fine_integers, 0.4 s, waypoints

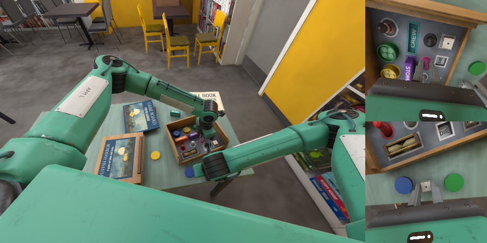R 348 -30 26, 23 11 -97, 43 -90 0, 24. L 507 -8 45, 0 0 -100, -83 -56 0, 14. Base. Camera 130 16 642, 61 14 -78, 22 -98 0
34839,-3006,2598,-29825,-6720,-3900,2383,50732,-795,4495,-27741,14698,-18,1381,0,0,0

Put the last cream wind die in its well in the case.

34827,-2998,2599,-29808,-6720,-3913,1827,50720,-737,4098,-27738,14699,-25,1073,7,-3,-1
